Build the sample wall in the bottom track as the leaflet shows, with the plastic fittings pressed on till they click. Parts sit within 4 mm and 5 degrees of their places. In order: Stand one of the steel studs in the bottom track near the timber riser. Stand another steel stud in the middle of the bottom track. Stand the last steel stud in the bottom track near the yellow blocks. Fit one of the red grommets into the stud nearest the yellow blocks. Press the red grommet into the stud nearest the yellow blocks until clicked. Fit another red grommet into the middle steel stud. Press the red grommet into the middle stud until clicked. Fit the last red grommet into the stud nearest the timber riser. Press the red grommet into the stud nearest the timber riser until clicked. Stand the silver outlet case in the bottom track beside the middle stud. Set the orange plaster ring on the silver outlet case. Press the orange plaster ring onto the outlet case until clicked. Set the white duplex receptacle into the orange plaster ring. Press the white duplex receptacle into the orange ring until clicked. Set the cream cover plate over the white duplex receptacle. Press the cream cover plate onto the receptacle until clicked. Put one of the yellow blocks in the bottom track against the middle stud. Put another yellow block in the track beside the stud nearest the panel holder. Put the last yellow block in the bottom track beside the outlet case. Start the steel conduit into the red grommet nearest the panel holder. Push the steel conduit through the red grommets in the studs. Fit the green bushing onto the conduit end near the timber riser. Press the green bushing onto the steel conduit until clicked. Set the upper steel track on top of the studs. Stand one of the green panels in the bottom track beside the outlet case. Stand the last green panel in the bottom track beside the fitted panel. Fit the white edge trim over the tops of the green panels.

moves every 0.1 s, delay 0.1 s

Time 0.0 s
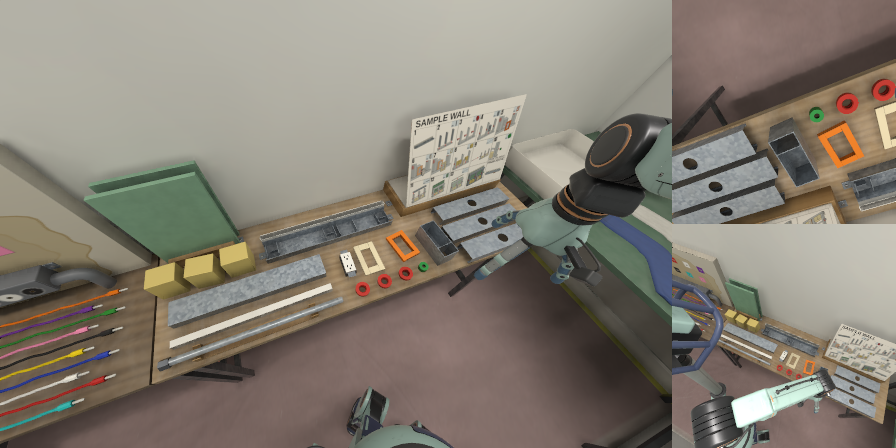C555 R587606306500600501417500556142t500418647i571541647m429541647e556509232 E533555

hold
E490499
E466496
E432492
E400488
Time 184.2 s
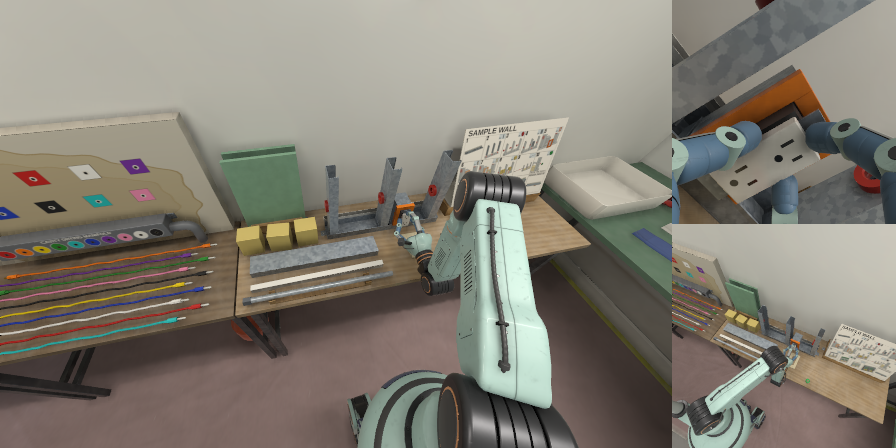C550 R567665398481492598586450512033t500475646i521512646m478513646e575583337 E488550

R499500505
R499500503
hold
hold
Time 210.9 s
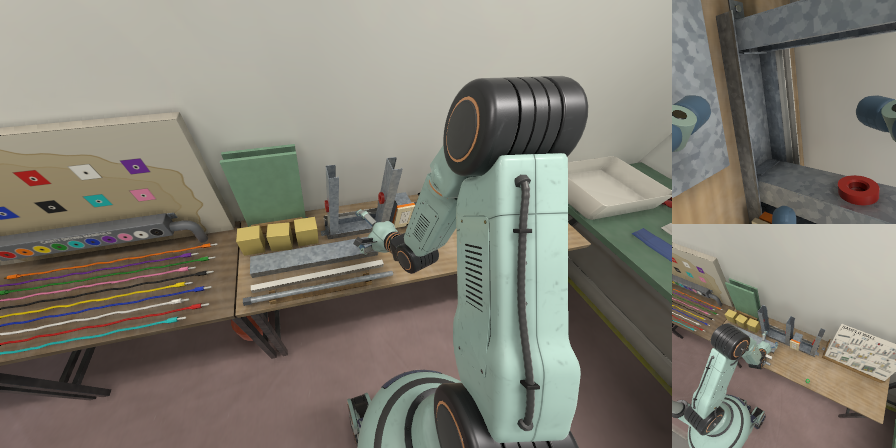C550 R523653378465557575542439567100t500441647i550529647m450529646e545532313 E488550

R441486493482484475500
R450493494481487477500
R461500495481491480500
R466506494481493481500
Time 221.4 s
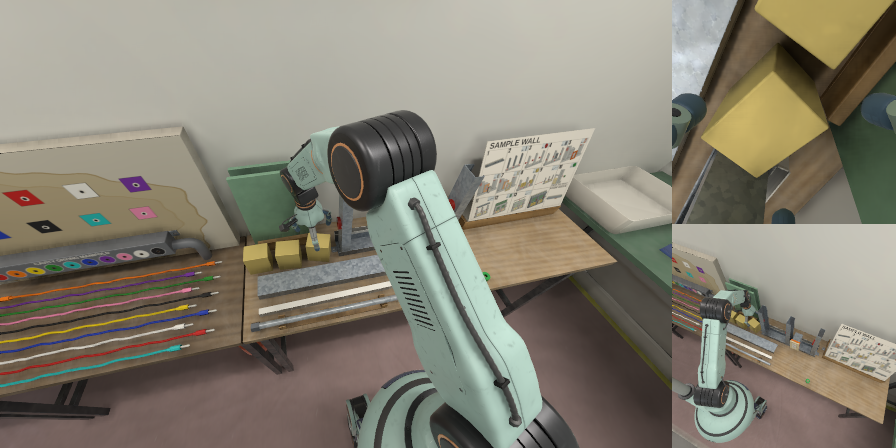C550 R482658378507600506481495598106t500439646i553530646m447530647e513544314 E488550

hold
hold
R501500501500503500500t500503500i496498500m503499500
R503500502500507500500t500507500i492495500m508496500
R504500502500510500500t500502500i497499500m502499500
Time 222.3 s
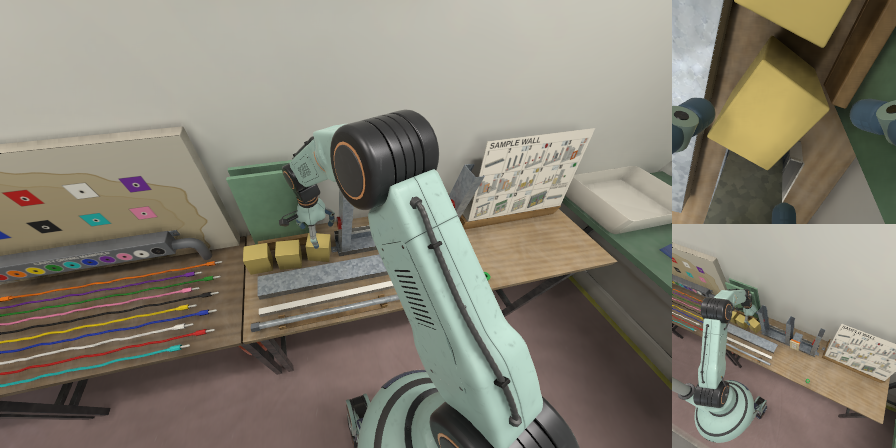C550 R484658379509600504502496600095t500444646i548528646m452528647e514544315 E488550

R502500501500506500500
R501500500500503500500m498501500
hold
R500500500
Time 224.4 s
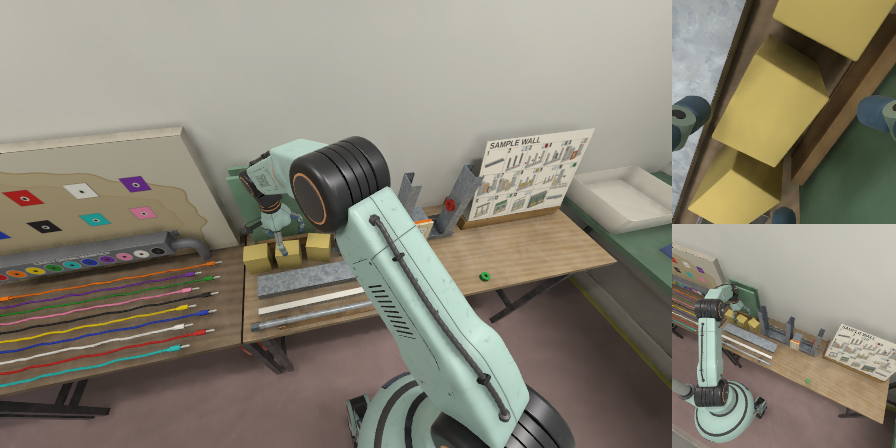C550 R458657371508600501489500599101t500442646i550529646m449529646e501551312 E488550

hold
hold
hold
hold
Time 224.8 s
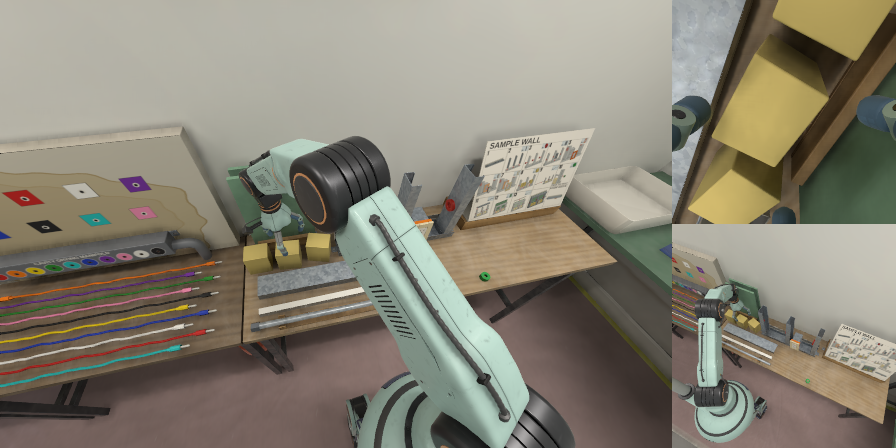C550 R458657371508600501489500599101t500442646i550529646m449529646e501551312 E488550

hold
hold
hold
hold
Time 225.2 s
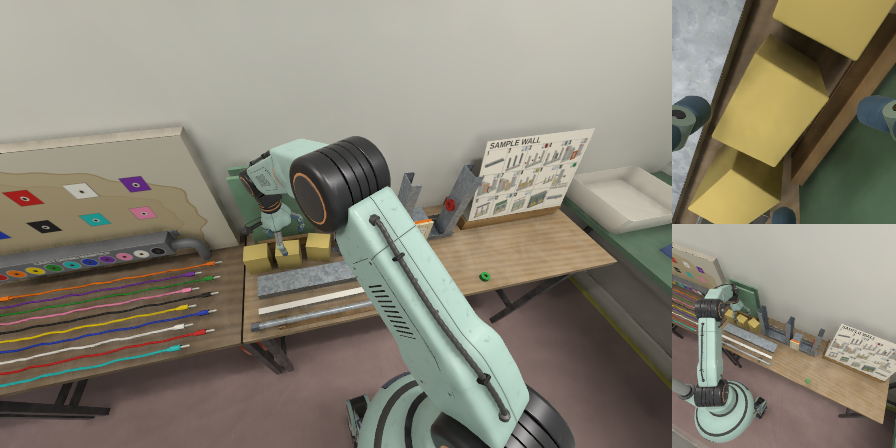C550 R458657371508600501489500599101t500442646i550529646m449529646e501551312 E488550

hold
hold
hold
hold
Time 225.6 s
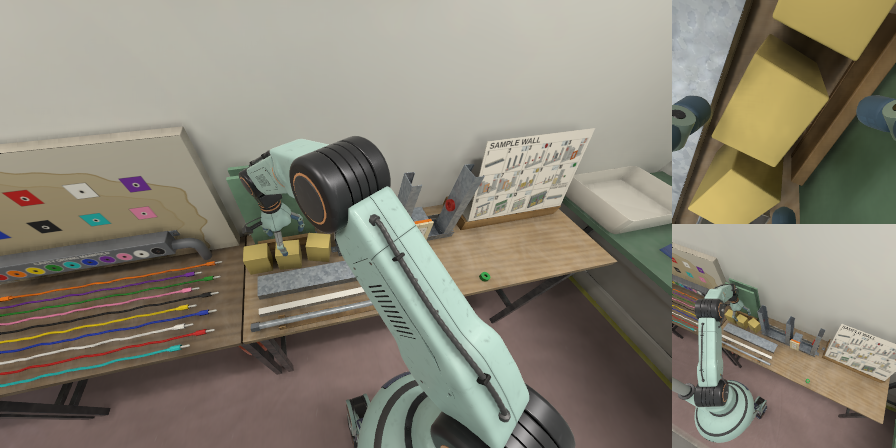C550 R458657371508600501489500599101t500442646i550529646m449529646e501551312 E488550

hold
hold
hold
hold
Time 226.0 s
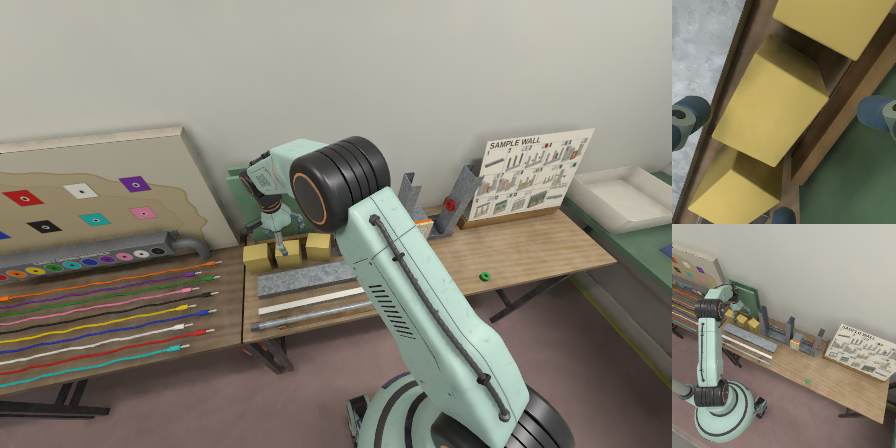C550 R458657371508600501489500599101t500442646i550529646m449529646e501551312 E488550

R500508500501501500500
R500515501501502500500
R500517500
R500514500
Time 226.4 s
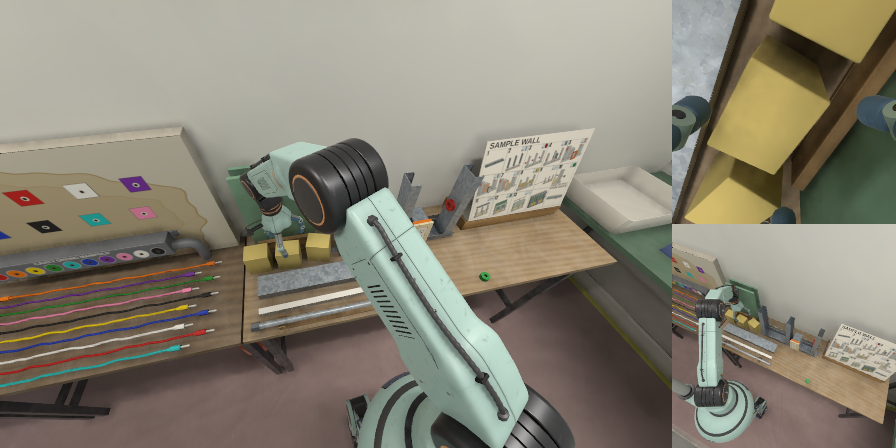C550 R458662371509600502491499600101t500442646i550529646m449529646e500554313 E488550

R500509500
R500506500
hold
hold
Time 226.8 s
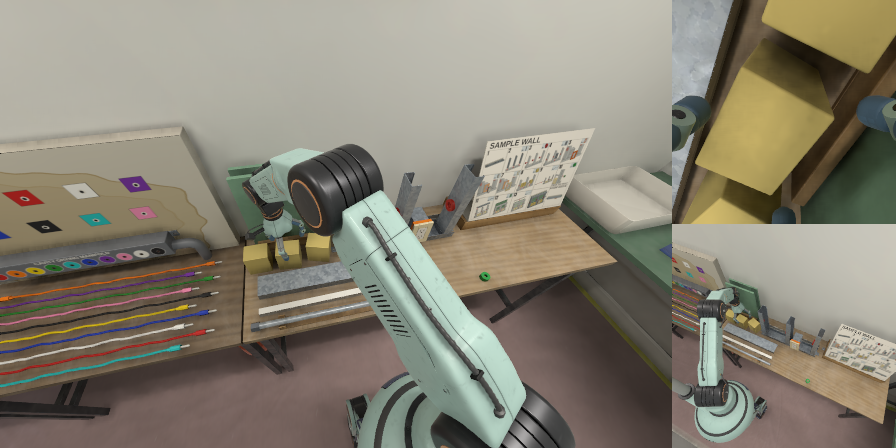C550 R458665371509600502491499600101t500442646i550529646m449529646e499555314 E488550

hold
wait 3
R500501502t500505500i496497500m505497500
R500503503i495497500
R500504502m505497500
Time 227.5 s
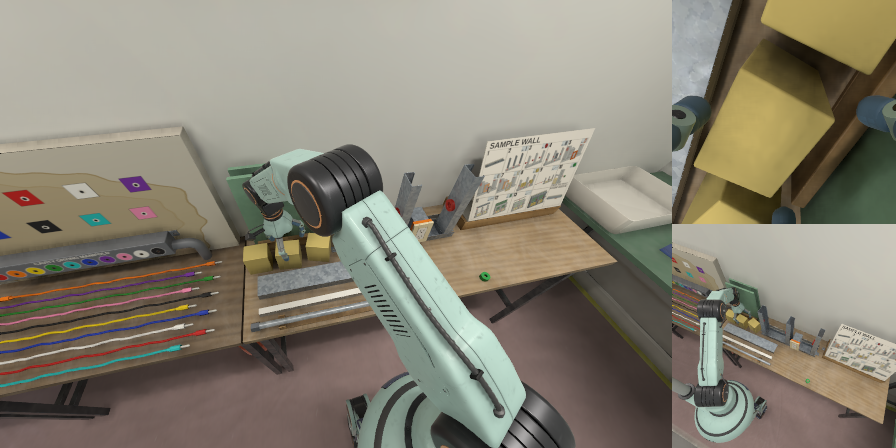C550 R458666372508600502491499600096t500444646i549528646m451528646e499556315 E488550

R500503501t500502500i495498500m505497500
R500502501i495498500m505497500
R500502500t500502500i495497500m505497500
R500502500t500497500i496497500m505497500
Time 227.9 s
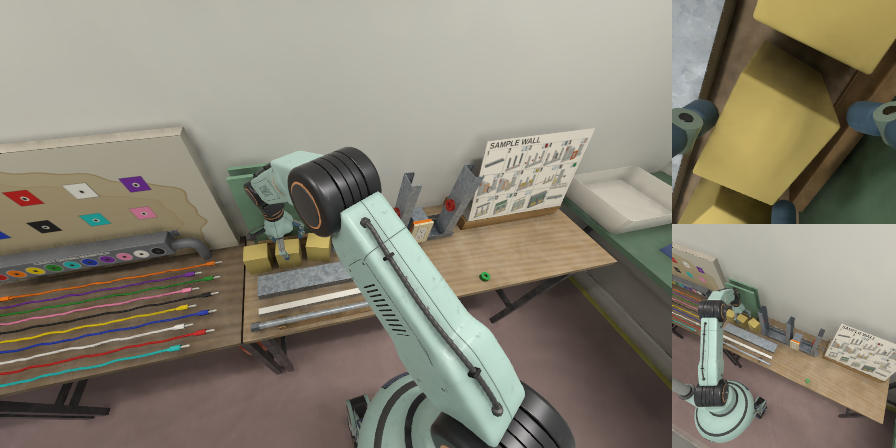C550 R458667372509600502491499600087t500447646i544526646m456525646e499557315 E488550

Ri496497500m504498500
R500501500i496498500m504498500
R500501500500501500500i496498500m504498500
Ri496498500m504498500
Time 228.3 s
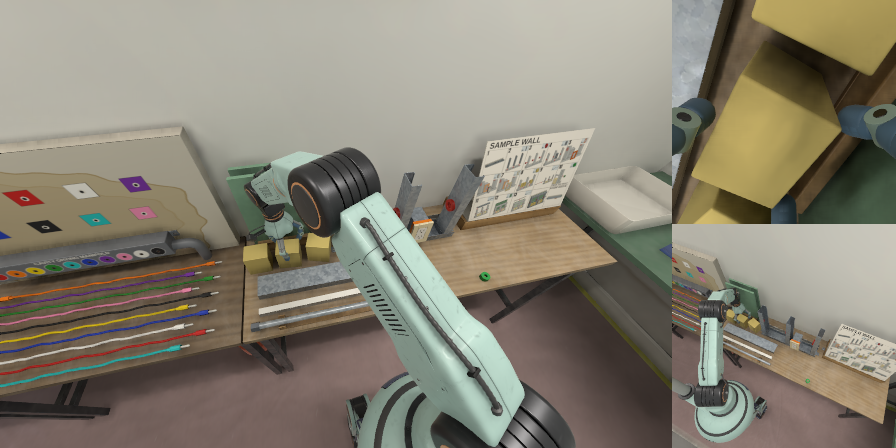C550 R458668372508600502491499600080t500444646i539522646m462522646e499557315 E488550

Ri496498500m504498500
Ri496498500m504498500
Ri496498500m504498500
Ri496497500m504498500
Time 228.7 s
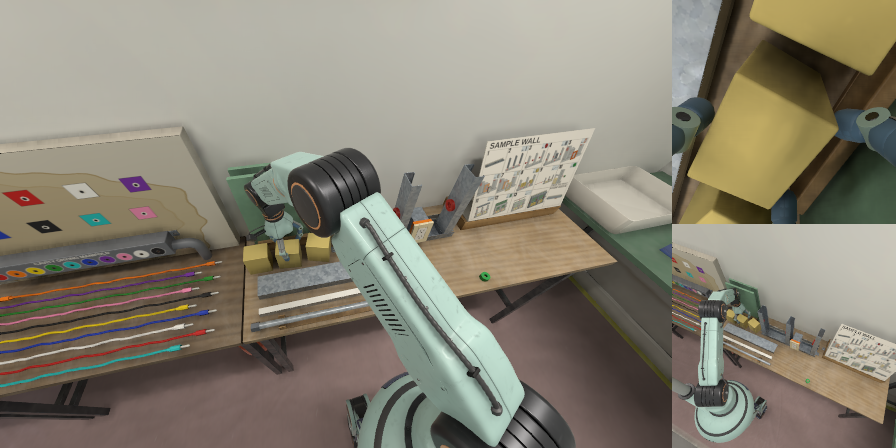C550 R458668372509600502491499600075t500444646i535520646m466520646e499557315 E488550

Rt500503500i501500500m499500500
Rt500507500i497498499m502498499
Rt500511500i491495498m509494498
Rt500511500i488493497m511493497
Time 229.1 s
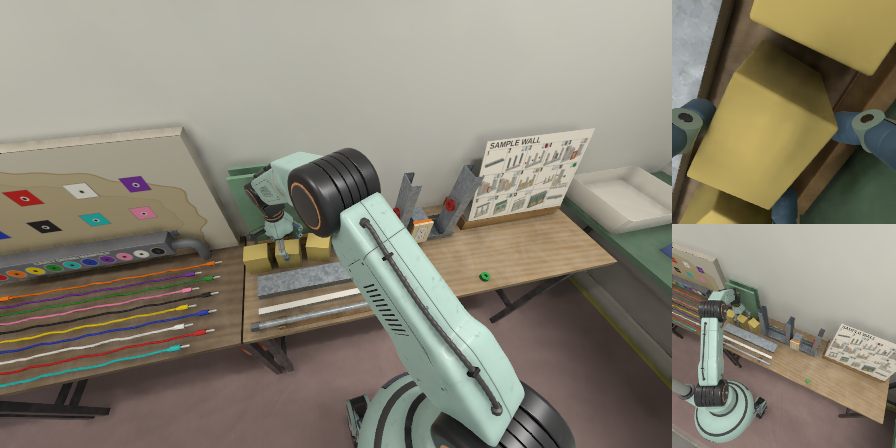C550 R458668372509600502491499600068t500447646i531519646m469519646e499557315 E488550

Rt500511499m511493497
Rt500512499i493492498m507493498
R500500500500499500500i496492498m504493498
Rt500511499
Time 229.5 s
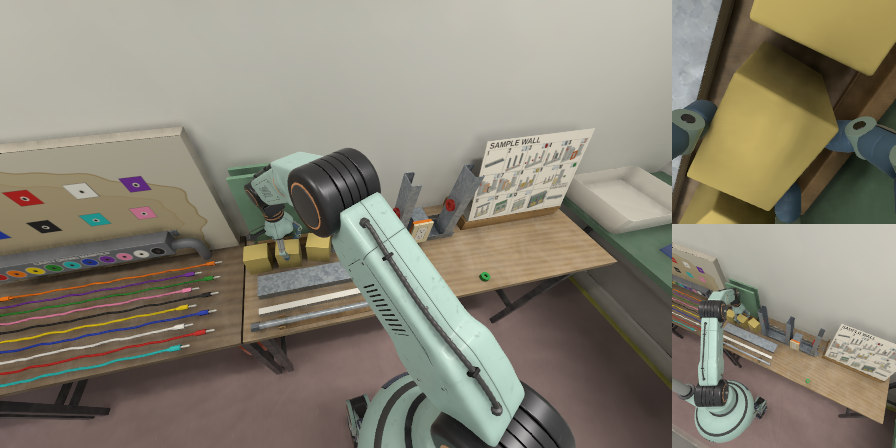C550 R458668372509600502491499600062t500447647i526518646m474518645e499557315 E488550

Ri497492498m503492498
R500497500i494493498m506493498
R500486499
R500474497
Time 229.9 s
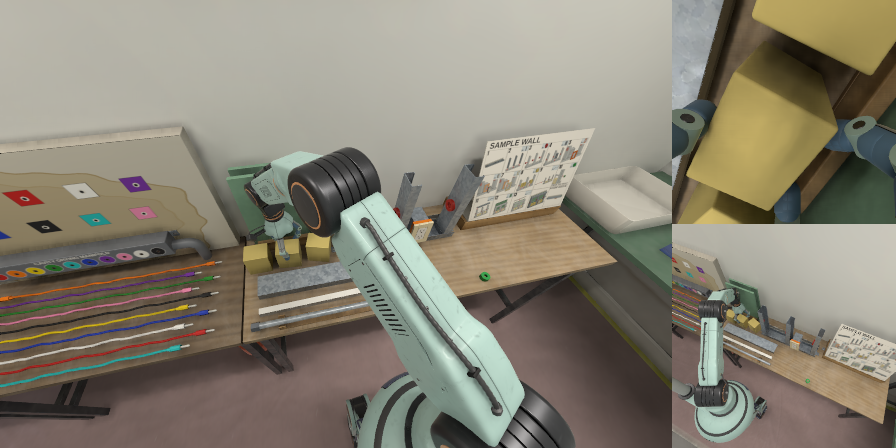C550 R458667372509600502491499600061t500447646i526518645m474518645e499557315 E488550

R501467490499498500500
R504465480498495499500
R508465466497491499500
R513466455496487498500
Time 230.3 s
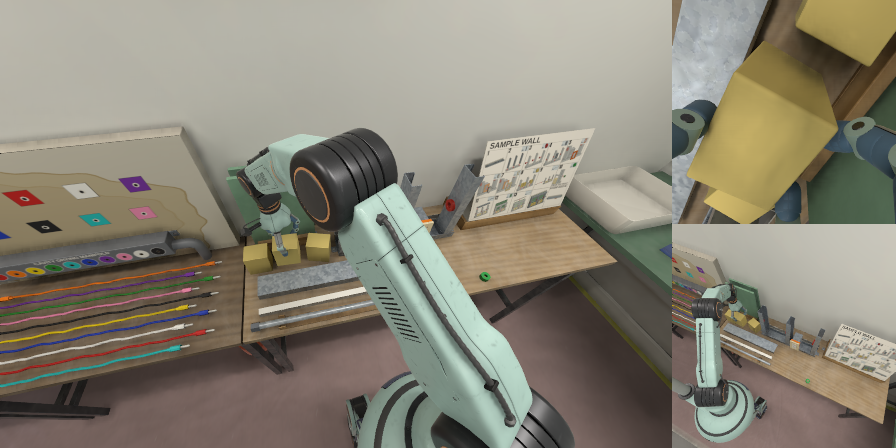C550 R459652366509600501485500599061t500447646i525518645m475518645e502547310 E488550

R522468453495485498500
R531469457495485499500
R543470466496487500500
R551475478497491500500
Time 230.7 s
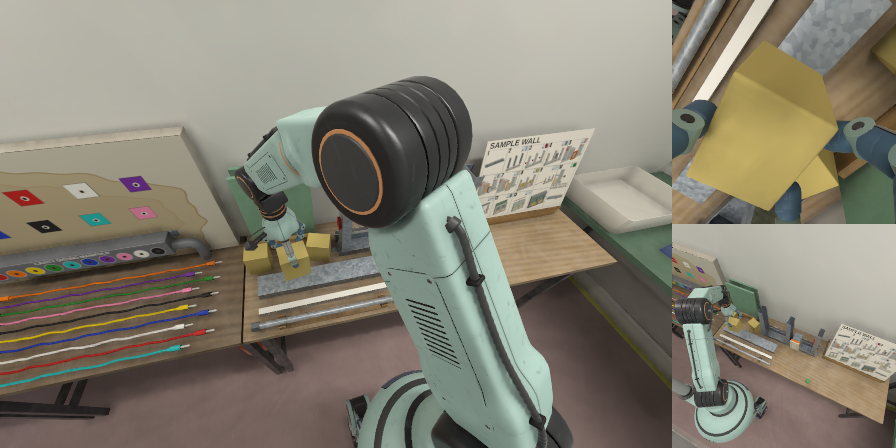C550 R469638347510599498464506593061t500447646i525518645m475518645e511529297 E488550

R559481491497496499500
R562487501
R563492511498503499500
R562495517499506499500
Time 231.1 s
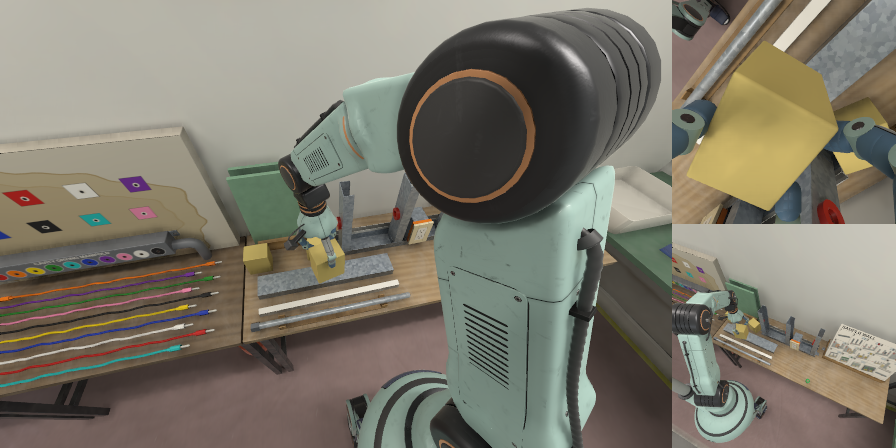C550 R494631343510599496459508591061t500447646i525518645m475518645e526518288 E488550

R561498522500508499500
R558500525500508499500
R558502529501508499500
R555503533502509499500
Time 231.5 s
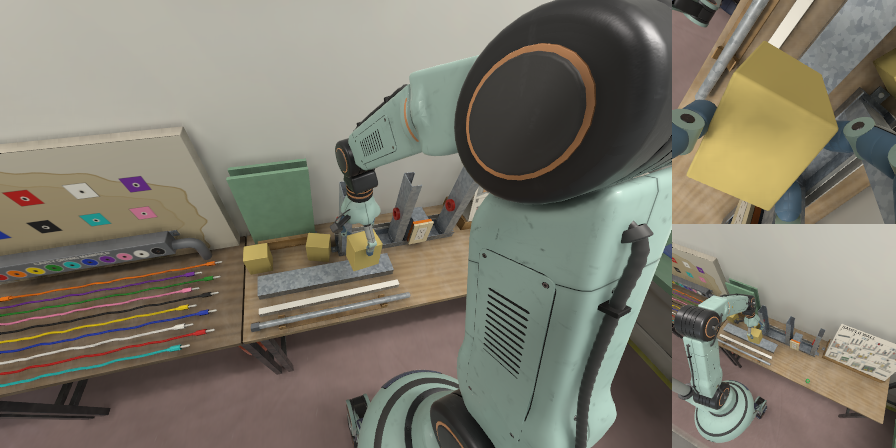C550 R524630354509599494471508595061t500447646i525518645m475518645e538517290 E488550

R546503537502508499500
R537502541502506499500
R522501545501504499500
R508500546501503499500
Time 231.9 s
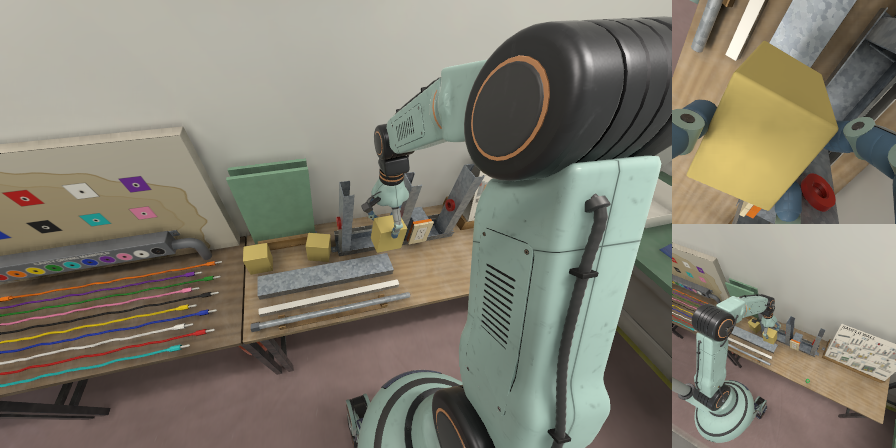C550 R539631369509599495480507598061t500447646i525518645m475518645e542520298 E488550

R498499546
R494498543
R493498536
R495498526
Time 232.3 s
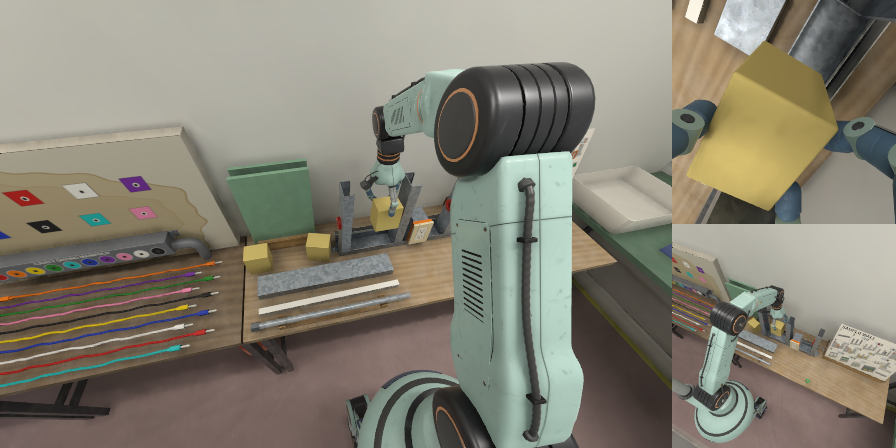C550 R538630389510599495482507598061t500447646i525518645m475518645e541532313 E488550

R498499513
hold
R500500500
hold
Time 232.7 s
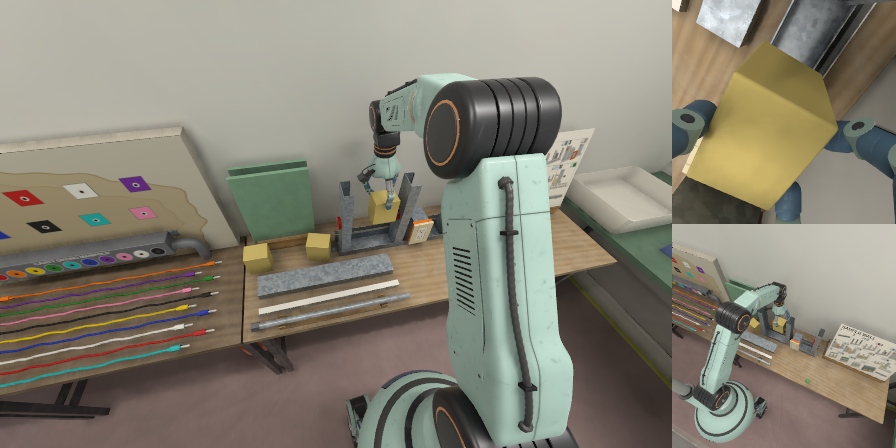C550 R538630393510599496482506598061t500447646i525518645m475518645e541535315 E488550

R500502501
R502509503499500500500
R504519504498500500500
R504530504
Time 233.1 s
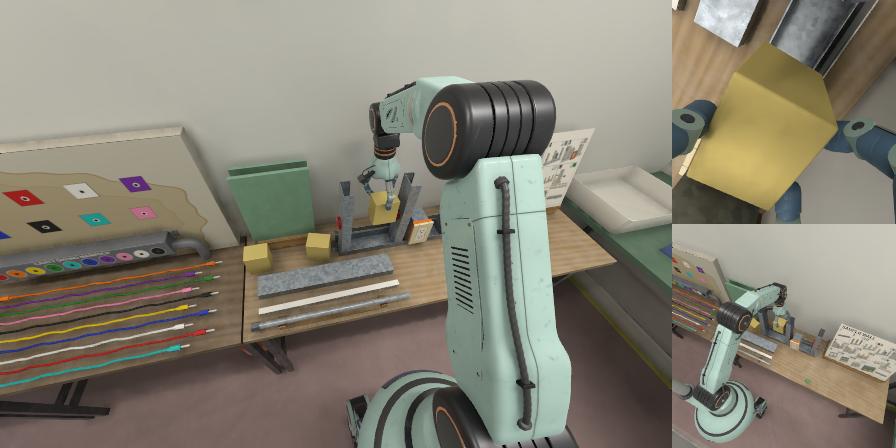C550 R538633394510599495482507598061t500447646i525518645m475518645e541536317 E488550

R502538502
R500543500
R499542500
R500535500
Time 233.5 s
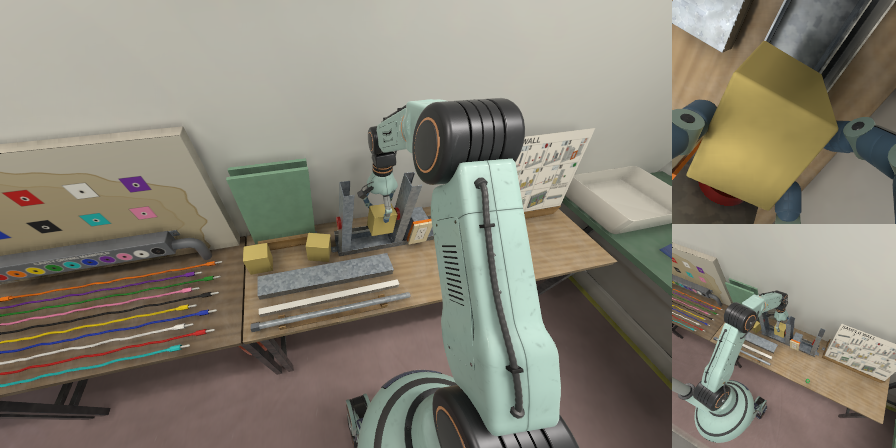C550 R539652394510599494482508598061t500447646i525518645m475518645e540545324 E488550

R502526500
R505517500
R507510501
R506511501
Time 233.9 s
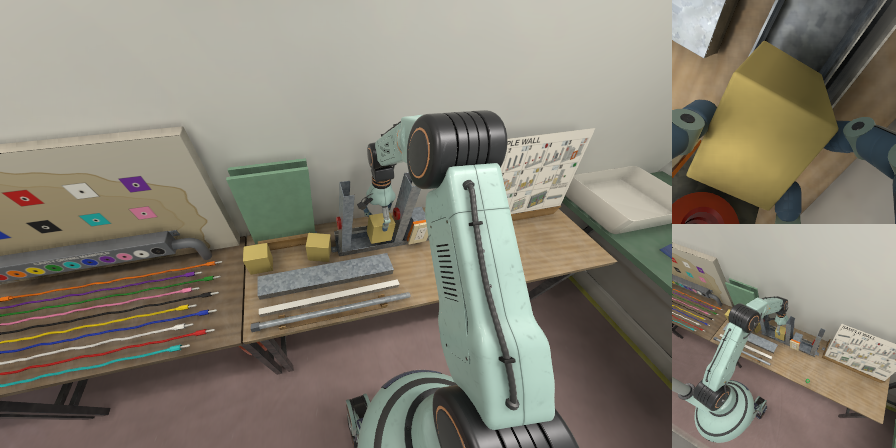C550 R540660394510599494482508598061t500447646i525518645m475518645e541548326 E488550

R503514501
R501516500
R501515500
R501510499
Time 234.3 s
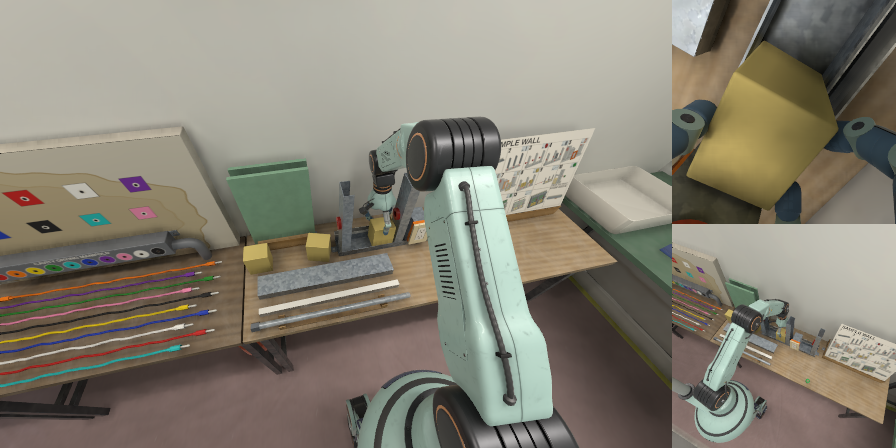C550 R542667395510599494482508598061t500447646i525518645m475518645e541552329 E488550

R500503500
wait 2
Rt500509500i496495499m504495499
Rt500503500i499498500m501498500
Rt500499500i501500500m499500500
Rt500497500i503501500m497501500
Rt500495500i505502500m495502500
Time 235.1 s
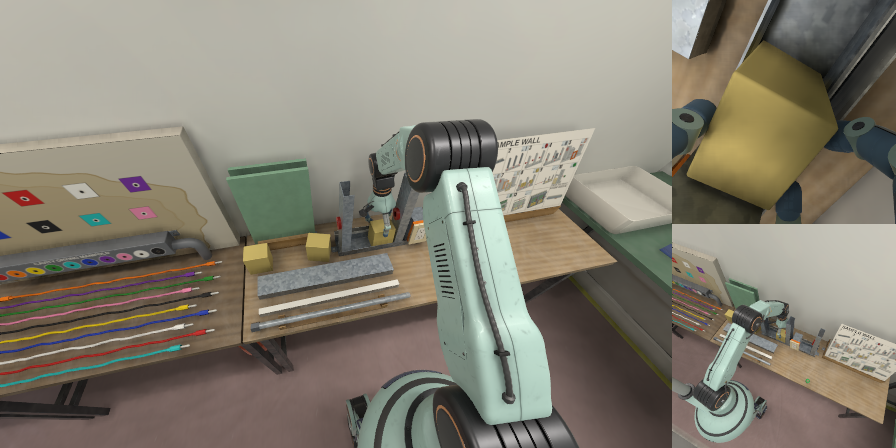C550 R542667395510599494482508598063t500445646i526519646m474519645e541553329 E488550

Rt500484499i527513500m473513500
Rt500485500m475512501
Rt500493500i519509500
Rt500503500m492503500
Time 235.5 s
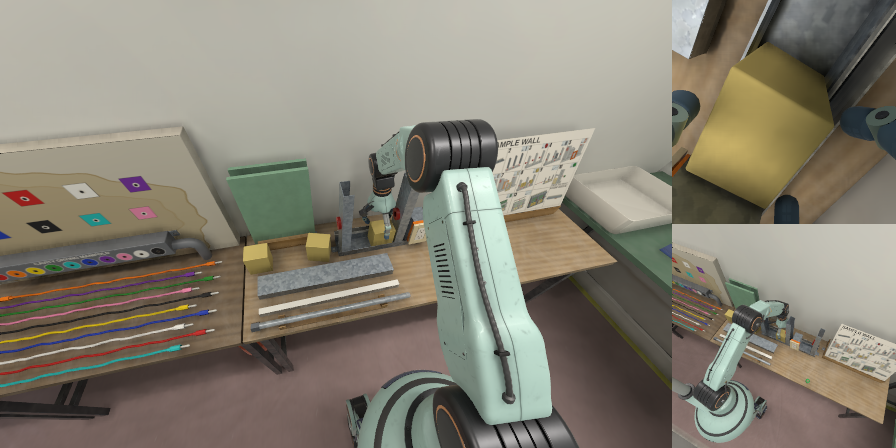C550 R542667395510599494482508598106t500430646i548529647m452529647e541553329 E488550

Rt500508500
R500498500t500507500i501500500
R500489500
R500479500t500502500
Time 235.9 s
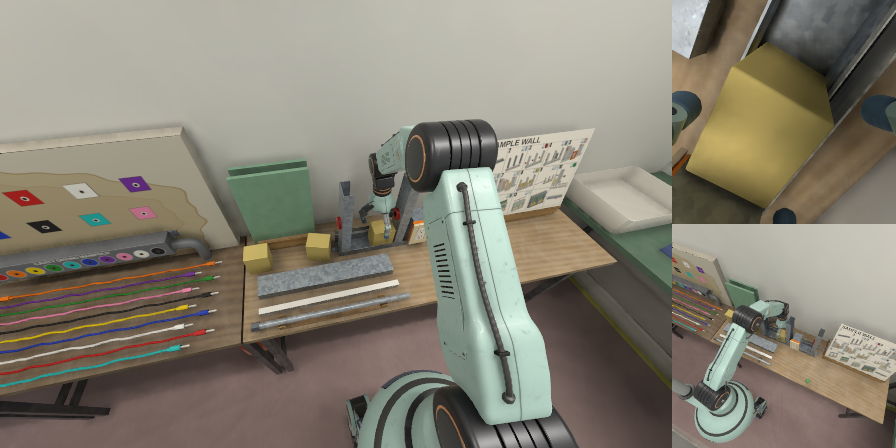C550 R542667395510599494482508598106t500438646i552531647m448531647e541552328 E488550

R500472500
R500469500
R499465500
R498462499
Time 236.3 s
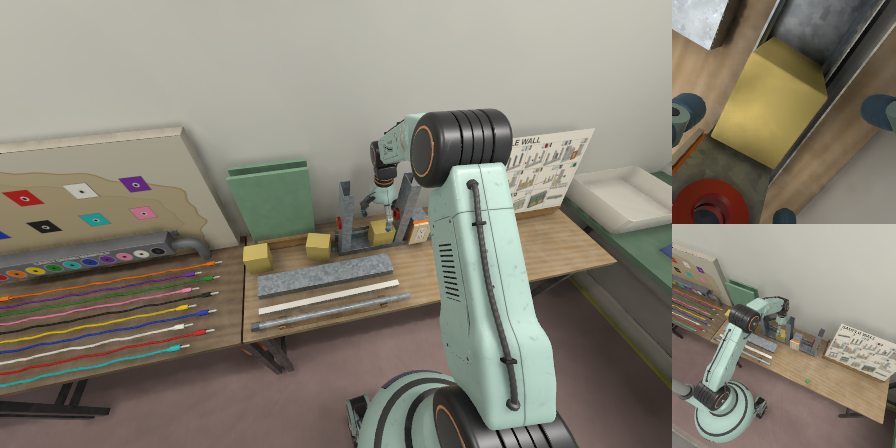C550 R542656395510599494481507598106t500439646i552531646m448531647e542547325 E488550

R493458498
R488456497
R486464497
R487474498
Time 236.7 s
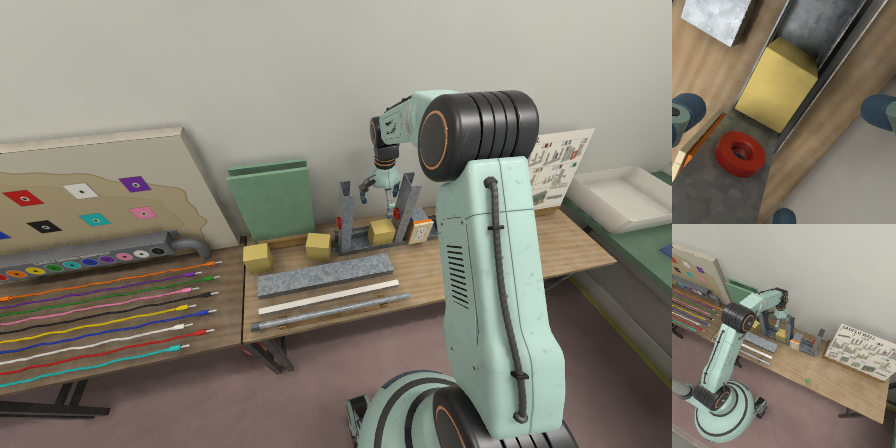C550 R539638394510599494481507598106t500439646i552531646m448531647e541539319 E488550

R492488499
R497497499
hold
R500500500
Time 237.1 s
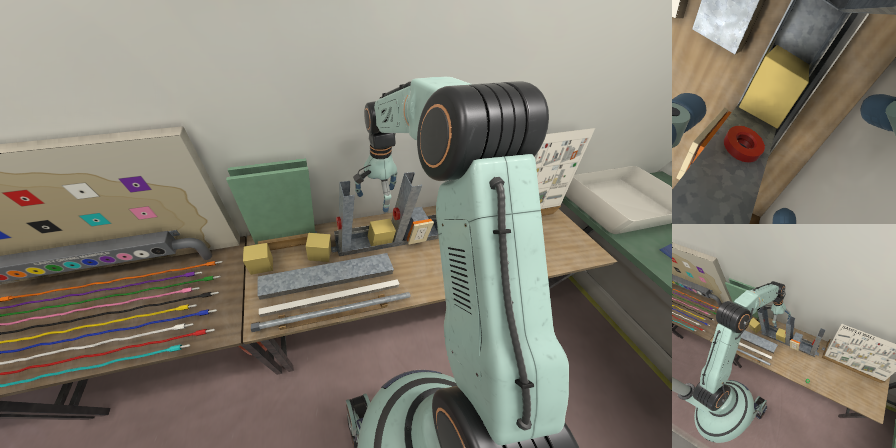C550 R535631393510599494482508598106t500439646i552531646m448531647e540536317 E488550

R500500498
R502500488
R506500475
R510500457
R511500444t500501500i499499500
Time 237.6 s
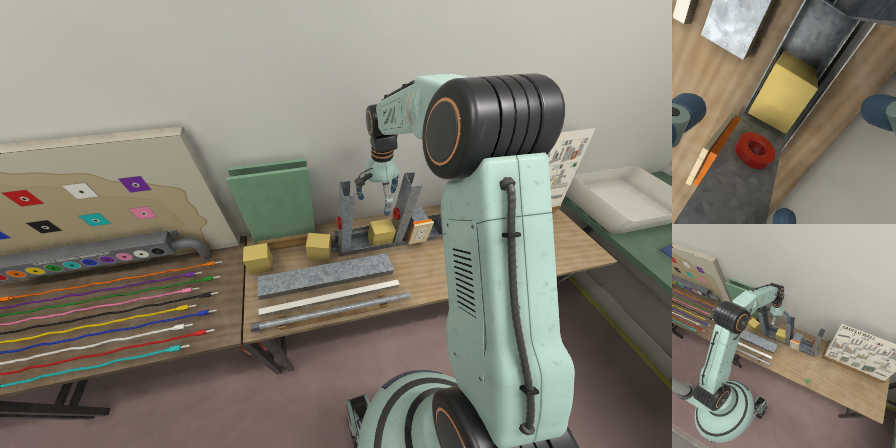C550 R537631385510599494482507598106t500439646i552531646m448531647e541529309 E488550

R511498438499498500500t500504500i495496500m505497500
R508498436497493501500t500503500i499499500m502499500
R496498438494478503500t500504500i496497500m504497500
R481498445492462505500t500500501i501501500m499500500
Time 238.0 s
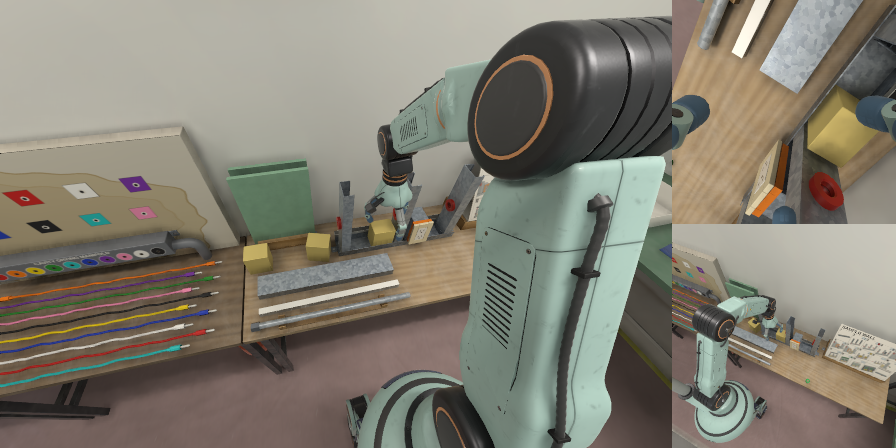C550 R540631359509599493473509596099t500442646i550529647m450529647e543517291 E488550

R469502457492453507500t500499500
R461506469492450508500t500499500
R455510480493449508500
R452512488494450508500
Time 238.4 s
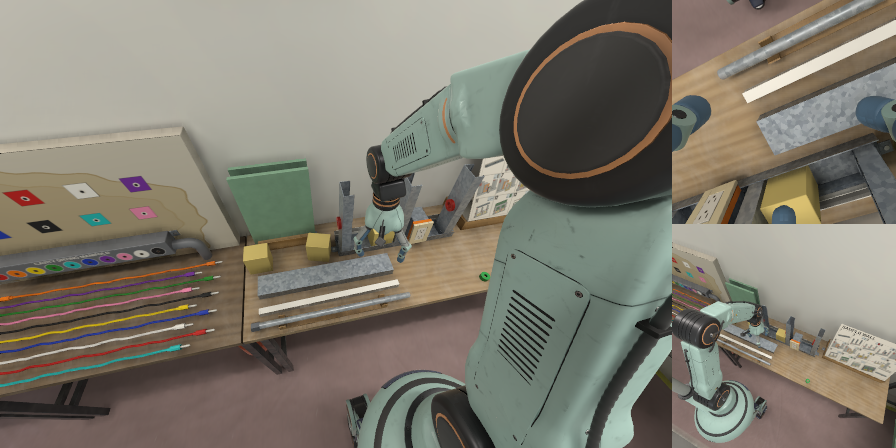C550 R528632343506599489423512563100t500441647i550529647m450529647e541514285 E488550

R449514494495451509500
R446515498496450510500
R442516502497450510500
R439518507498450511500
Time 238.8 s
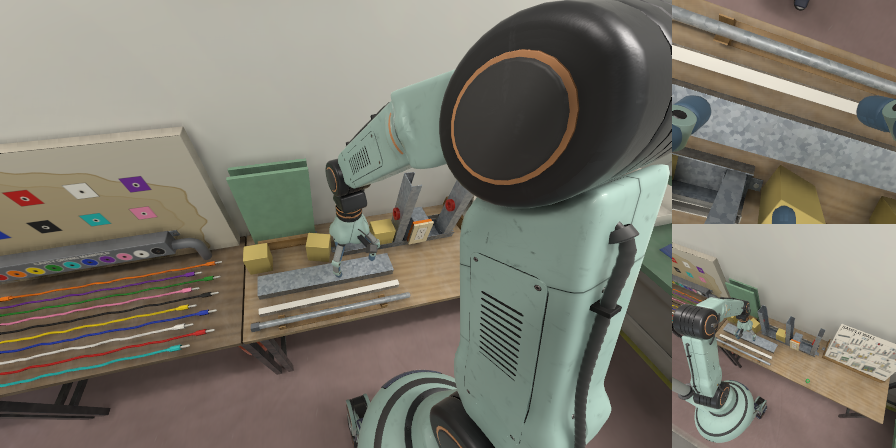C550 R503639339504599486402501482100t500442647i550529646m450529647e529519292 E488550

R437519511500451511500
R436520514502453512500
R436519516503457512500
R437518519504459511500
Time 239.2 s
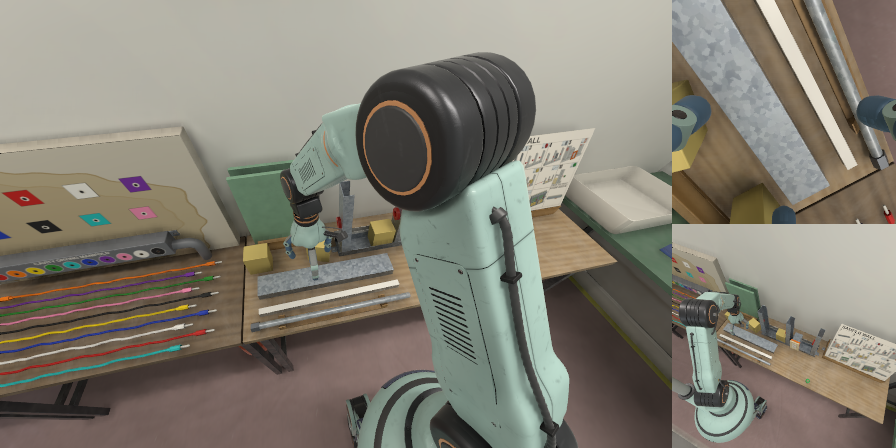C550 R476647344499599487439489422100t500442647i550529646m450529647e515530300 E488550

R436518521506461511500
R438517522507465511500
R442515521508469511500
R451512519507474509500
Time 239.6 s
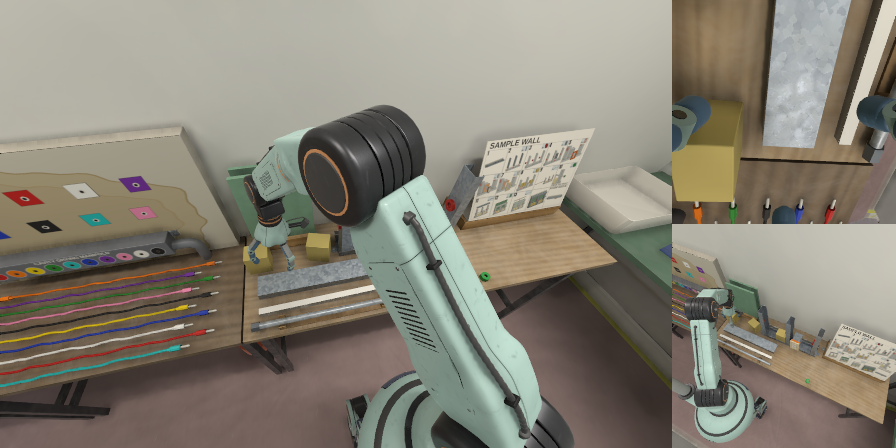C550 R448654353490599492492491401100t500442647i550529646m449529647e502543306 E488550

R463508515506481507500
R473506512505487506500
R486503507503493504500
R496501503
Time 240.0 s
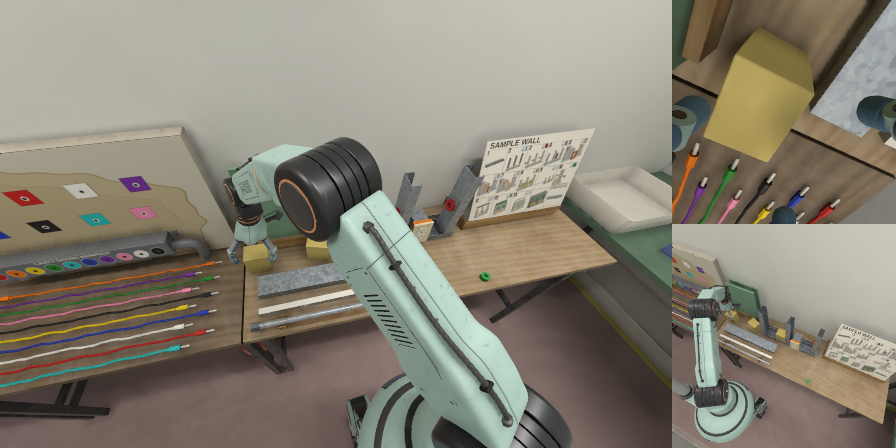C550 R434657359483598496519499402100t500442647i550529646m449529647e496551308 E488550

hold
hold
R501507501501501500500
R501514501
